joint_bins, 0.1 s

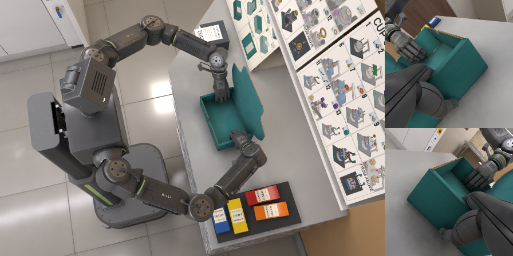R joints 61 35 -70 70 108 -69 -76, 542 -117 18, -1 10 -99, -15 98 10, 23, tips 13 32 103, 18 67 105, 4 67 105, -11 65 102, -23 65 91. L joints 64 37 -76 78 103 -64 -65, 529 109 17, 0 0 -100, 10 100 0, 3, tips 13 -32 103, 18 -49 105, 3 -48 105, -11 -45 103, -23 -44 91. Torso joints 766. Base. Camera 261 -554 1534, 8 34 -94, 97 -25 -1

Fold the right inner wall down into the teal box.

128 128 128 128 128 128 128 0 128 129 128 127 127 128 128 127 128 129 127 128 128 125 128 128 128 128 128 128 128 128 0 128 128 128 128 128 128 128 128 128 128 128 128 128 128 128 128 128 128 128
